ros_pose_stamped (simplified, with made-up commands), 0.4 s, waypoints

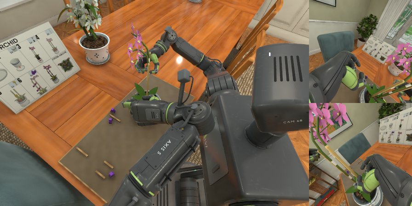R 315 -361 1024, -6 91 -41, 100 7 1, 10, tips 17 29 106, 18 65 108, 6 44 74, -10 41 64, -22 40 57. L 334 -145 1125, 27 -78 -57, -95 -33 1, 10, tips 18 -30 106, 18 -65 108, 6 -43 74, -10 -40 66, -22 -38 59. Base. Camera 304 208 1573, -4 -60 -80, -100 -3 7
right_pose: {position: {x: 0.3146, y: -0.3611, z: 1.0244}, orientation: {x: -0.572, y: -0.615, z: -0.373, w: 0.394}}
right_gripper: {position: 0.0104}
right_thumb: {thumb_x: 0.0173, thumb_y: 0.0289, thumb_z: 0.1064}
right_index: {index_x: 0.0178, index_y: 0.0650, index_z: 0.1079}
right_middle: {middle_x: 0.0064, middle_y: 0.0437, middle_z: 0.0738}
right_ring: {ring_x: -0.0099, ring_y: 0.0412, ring_z: 0.0640}
right_little: {little_x: -0.0217, little_y: 0.0399, little_z: 0.0572}
left_pose: {position: {x: 0.3343, y: -0.1446, z: 1.1246}, orientation: {x: 0.723, y: -0.513, z: 0.375, w: 0.270}}
left_gripper: {position: 0.0096}
left_thumb: {thumb_x: 0.0177, thumb_y: -0.0295, thumb_z: 0.1064}
left_index: {index_x: 0.0177, index_y: -0.0648, index_z: 0.1079}
left_middle: {middle_x: 0.0063, middle_y: -0.0434, middle_z: 0.0740}
left_ring: {ring_x: -0.0098, ring_y: -0.0400, ring_z: 0.0659}
left_little: {little_x: -0.0217, little_y: -0.0385, little_z: 0.0591}
base: {forward: 0.0000, left: 0.0000, turn_left: 0.000}

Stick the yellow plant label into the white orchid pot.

right_pose: {position: {x: 0.3156, y: -0.3828, z: 1.0349}, orientation: {x: -0.572, y: -0.616, z: -0.372, w: 0.394}}
right_thumb: {thumb_x: 0.0174, thumb_y: 0.0288, thumb_z: 0.1062}
right_index: {index_x: 0.0179, index_y: 0.0651, index_z: 0.1078}
right_middle: {middle_x: 0.0064, middle_y: 0.0434, middle_z: 0.0732}
right_ring: {ring_x: -0.0099, ring_y: 0.0403, ring_z: 0.0657}
right_little: {little_x: -0.0213, little_y: 0.0399, little_z: 0.0583}
left_pose: {position: {x: 0.3344, y: -0.1448, z: 1.1245}, orientation: {x: 0.723, y: -0.514, z: 0.376, w: 0.270}}
left_gripper: {position: 0.0091}
left_thumb: {thumb_x: 0.0177, thumb_y: -0.0288, thumb_z: 0.1069}
left_index: {index_x: 0.0181, index_y: -0.0644, index_z: 0.1075}
left_middle: {middle_x: 0.0063, middle_y: -0.0435, middle_z: 0.0742}
left_ring: {ring_x: -0.0098, ring_y: -0.0399, ring_z: 0.0659}
left_little: {little_x: -0.0213, little_y: -0.0385, little_z: 0.0589}
base: {forward: 0.0001, left: 0.0000, turn_left: 0.000}
